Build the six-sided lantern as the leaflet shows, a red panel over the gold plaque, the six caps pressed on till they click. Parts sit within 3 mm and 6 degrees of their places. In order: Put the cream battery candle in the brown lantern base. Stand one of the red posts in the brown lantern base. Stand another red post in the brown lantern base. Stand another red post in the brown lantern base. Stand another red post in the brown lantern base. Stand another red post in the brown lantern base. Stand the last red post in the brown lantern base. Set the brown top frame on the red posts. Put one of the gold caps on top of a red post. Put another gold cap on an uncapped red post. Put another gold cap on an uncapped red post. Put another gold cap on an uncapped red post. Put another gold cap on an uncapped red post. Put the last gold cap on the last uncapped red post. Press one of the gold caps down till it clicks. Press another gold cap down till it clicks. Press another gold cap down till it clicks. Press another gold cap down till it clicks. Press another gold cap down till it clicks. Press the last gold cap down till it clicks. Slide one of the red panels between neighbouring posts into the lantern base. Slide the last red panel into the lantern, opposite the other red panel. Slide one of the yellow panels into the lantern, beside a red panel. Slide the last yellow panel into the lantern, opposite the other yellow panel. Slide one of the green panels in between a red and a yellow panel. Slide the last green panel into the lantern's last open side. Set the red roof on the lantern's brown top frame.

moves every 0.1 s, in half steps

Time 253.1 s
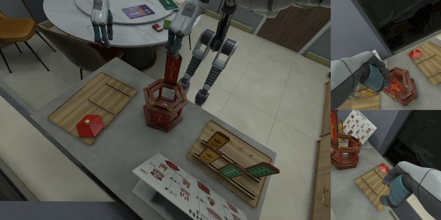C558 R442613415500600500482500402038t522529653i534587655m509588655e439549556 L518590371497600498542503591000t522453653i534432654m511435653e618516324

L500516500
L500512500
hold
hold
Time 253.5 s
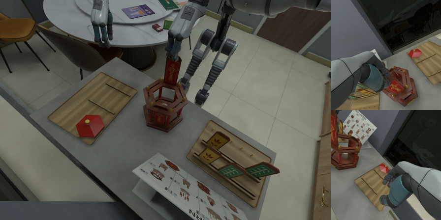C558 R442613415500600500482500402038t522529653i534587655m509588655e439549556 L518592371497600498542503591000t522453653i534432654m511435653e617517324

hold
L500500500
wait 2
L500510500e495498502
L500522500
L500540500
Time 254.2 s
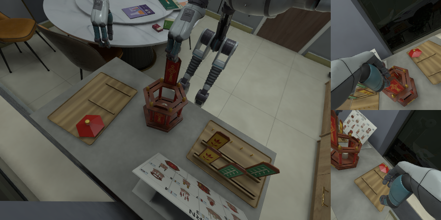C558 R442614416500600500482500402038t522529653i534587655m509588655e439550556 L518594371497600498542503591000t522453653i534432654m511435653e617517324

L498554499
L499574497e480540495
L501586498e479546494
L501586498498498499500e477548494
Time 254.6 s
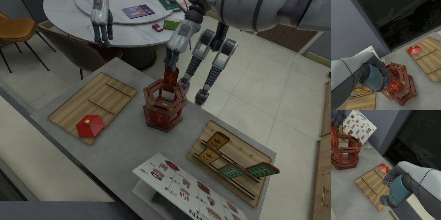C558 R442613415500600500482500402038t522529653i534587655m509588655e439549556 L518607371497600498542503591000t522453653i534432654m511435653e614525322

L502580501e479550493
L500554500500500500500e489534496
L502536501e494522498
L500514500
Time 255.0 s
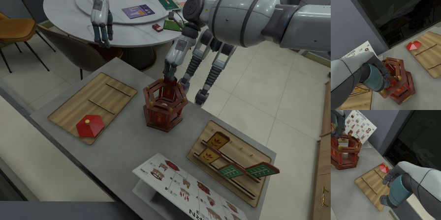C558 R442613415500600500482500402038t522529653i534587655m509588655e439550556 L518620371498600498541503591000t522453653i534432654m511435653e611533321

L500506500
hold
hold
hold
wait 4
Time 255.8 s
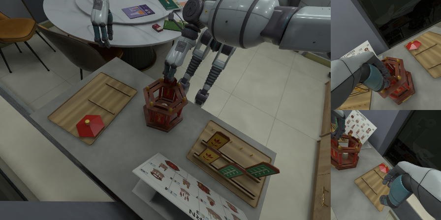C558 R442613416500600500482500402038t522529653i534587655m509588655e439550556 L518620371498600498541503591000t522453653i534432654m511435653e611533321

L500514500
L501524503
L501522503
L500508500499500502500
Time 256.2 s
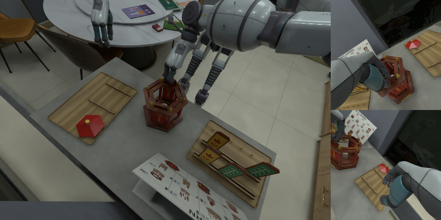C558 R442613415500600500482500402038t522529653i534587655m509588655e439550556 L518624372498600498541503591000t522453653i534432654m511435653e610536321

hold
hold
hold
hold
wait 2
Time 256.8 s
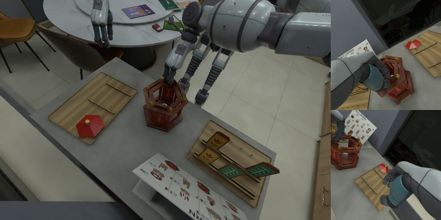C558 R442613415500600500482500402038t522529653i534587655m509588655e439550556 L518624372497600498541503591000t522453653i534432654m511435653e610536321

L499502502
L501504503
L501504503
hold
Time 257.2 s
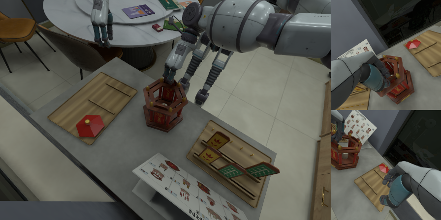C558 R442613416500600500482500402038t522529653i534587655m509588655e439550556 L518625372497600498541503591000t522453653i534432654m511435653e610536321

L500504500
L500510500
L500516500
L500518500
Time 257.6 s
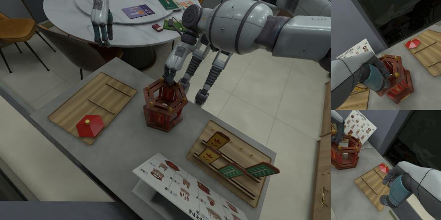C558 R442613416500600500482500402038t522529653i534587655m509588655e439550556 L518626372497600498541503591000t522453653i534432654m511435653e610538321

L500516500
L500510500
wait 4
Lt500488496i499504498m498508496
L500498500t500501500i500501500m500501500
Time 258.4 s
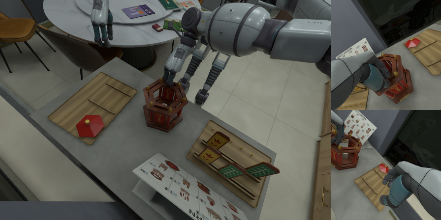C558 R442613415500600500482500402038t522529653i534587655m509588655e439550556 L518628372497600498541503591000t522453653i534432654m511435654e609539321

Li500499500m500499500e497490501
hold
Lt499500500i500499500m500499500
Li500499500m500499500
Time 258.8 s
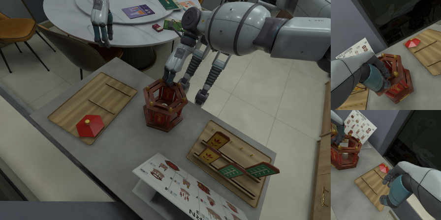C558 R442613416500600500482500402038t522529653i534587655m509588655e439550556 L518628372497600498541503591003t522455654i534430654m511433654e609538321

Lt499504500i500495500m500495500
Lt499509499i500490500m500487500
Lt500510499i500490500m499487500
L500498500t500505499i500494500m498492500
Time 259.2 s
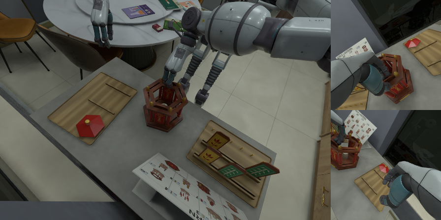C558 R442613415500600500482500402038t522529653i534587655m509588655e439550556 L518628372497600498541503591022t521463653i534421654m511421654e609538321

L500492500t500501500i500499500
L500482500
L503464497
L510450491
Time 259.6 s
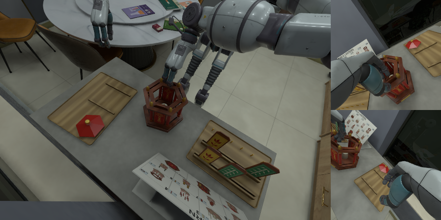C558 R442613415500600500482500402038t522529653i534587655m509588655e439550556 L518625372497600498541503591022t521463653i534421654m510420654e610536321

L522448474500502500500e554464496
L540458455500504500500e585466494
L558472434500506500500e617476495
L569482421500506500500e637492496
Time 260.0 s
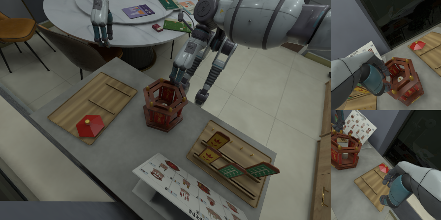C558 R442613416500600500482500402038t522529653i534587655m509588655e439549556 L527616362497600497544504590022t521463653i534421654m510420654e626530320

L573490414500508500500e650500503
L573496416500508500500e652508510
L571498415497510501500e646510520
L571504415497510501500e641514527
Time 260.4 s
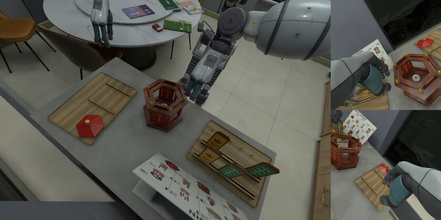C558 R442613415500600500482500402038t522529653i534587655m509588655e440549556 L540615347497600497549505587022t521463653i534421654m510420654e655531322

L573510416497510501500
L571510415497510501500
L573514416497508501500e622528544
L571518415499508502500e610526548
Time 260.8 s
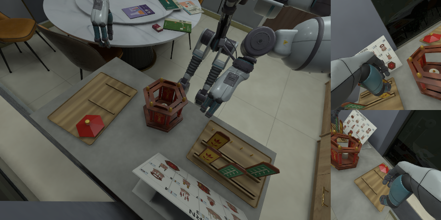C558 R442613415500600500482500402038t522529653i534587655m509588655e440550556 L554617330497600495555506583022t521463653i534421654m510420654e681536330

L570522417499508502500e595526549
L566526422498508499500
L560528432
L548528443499502502500
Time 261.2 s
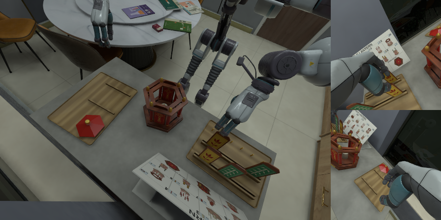C558 R442613416500600500482500402038t522529653i534587655m509588655e440549556 L569622313497600494559507581022t521463653i534421654m509420654e698541338

L533526461
L519518477
L508508490
L501504496
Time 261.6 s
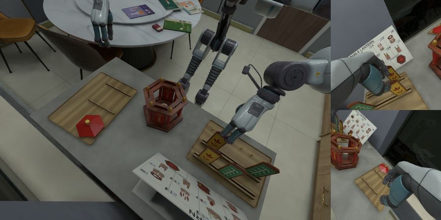C558 R442613415500600500482500402038t522529653i534587655m509588655e439549556 L572626308496600495559507580022t521463653i534421654m510420654e703544341

hold
hold
hold
L500506500t500497500i499502500m500503500
L499512502t500496500i499504500m500504500
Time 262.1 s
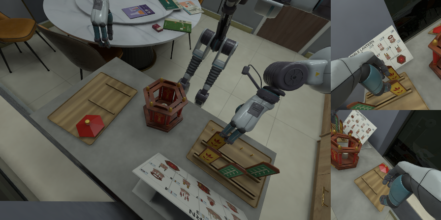C558 R442613415500600500482500402038t522529653i534587655m509588655e439549556 L572626308496600494559507580021t521463653i534421654m509421654e702544341

L499522502t500496500m500504500
L500526500t500496500i500504500m500504500
L502526501t500497500i500504500m500504500e495500496
L502520501t500497500m500504500
